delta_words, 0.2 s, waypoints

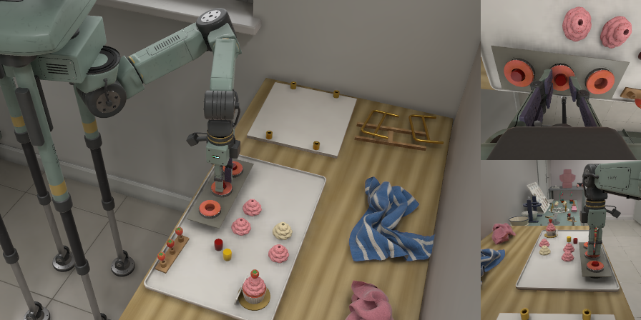R -45 1056 1069, 0 100 0, -25 0 -97, 29. Camera 1940, 0 68 74, 100 0 0

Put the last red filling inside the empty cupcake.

R right 1 up 10 near 5 tipaway 0 open 6
